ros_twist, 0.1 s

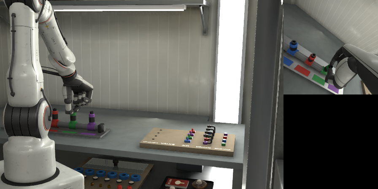R 446 334 80, 0 1 -100, 87 49 1, 7, tips 25 46 154, 25 85 156, 9 64 89, -15 61 80, -31 59 72. Base. Camera -445 -993 472, 69 70 -19, 71 -70 1

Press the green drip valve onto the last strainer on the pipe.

twist: {linear: {x: 0.010, y: 0.009, z: 0.031}, angular: {x: 0.00, y: 0.00, z: 0.00}}
gripper: {position: 0.000}
thumb: {thumb_x: 0.000, thumb_y: 0.000, thumb_z: 0.000}
index: {index_x: 0.000, index_y: 0.000, index_z: 0.000}
middle: {middle_x: 0.000, middle_y: 0.000, middle_z: 0.000}
ring: {ring_x: 0.000, ring_y: 0.000, ring_z: 0.000}
little: {little_x: 0.000, little_y: 0.000, little_z: 0.000}
cmd_vel: {linear: {x: 0.000, y: 0.000}, angular: {z: 0.00}}
